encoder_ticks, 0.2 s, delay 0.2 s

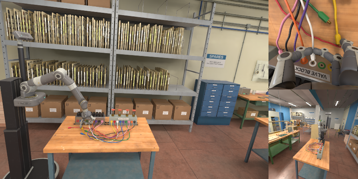R joints 17 59 20 98 137 -17 43, 672 2 54, 24 7 -97, -97 5 -24, 0, tips 0 -13 159, 30 95 176, 0 8 161, -30 95 177. Torso joints 978. Base. Camera 862 -1674 925, 18 95 -24, 98 -17 8
2246,2720,2273,3168,3612,1851,2532,0,0,-13,159,30,95,176,0,8,161,-30,95,177,978,0,0,2048

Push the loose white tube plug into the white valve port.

2230,2717,2261,3171,3621,1862,2561,0,0,3,148,30,95,176,0,-16,144,-30,94,177,978,0,0,2048
